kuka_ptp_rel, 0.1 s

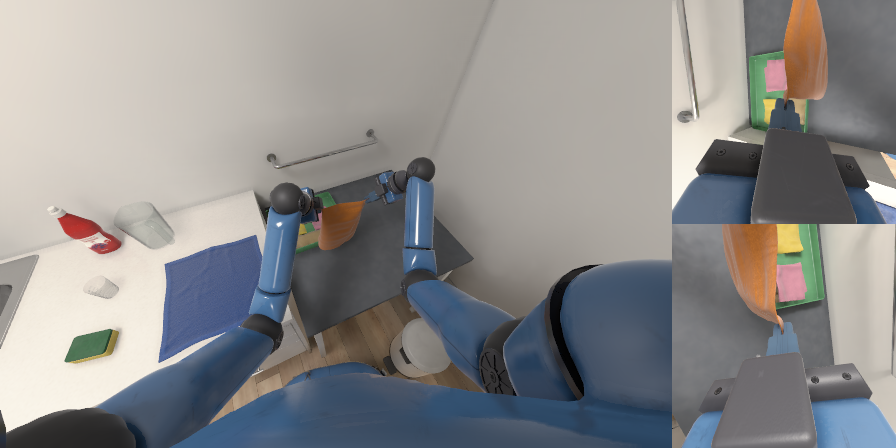R joints 14 29 95 34 -104 -107, 643 -232 1047, 38 46 -80, 85 18 50, 2. L joints -25 25 110 3 -99 -66, 593 -34 1082, 52 -30 -80, -85 -4 -53, 2. Torso joints 711. Base. Head -10 52. Camera 104 -13 1630, 60 -11 -79, -17 -98 0

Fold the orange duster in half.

R: PTP_REL {A1 -0.48, A2 -0.14, A3 0.70, A4 -1.18, A5 0.29, A6 -0.70}
R: GRIP(3.1)
L: PTP_REL {A1 -0.73, A2 -0.19, A3 -0.34, A4 -1.99, A5 -0.59, A6 2.72}
L: GRIP(3.3)
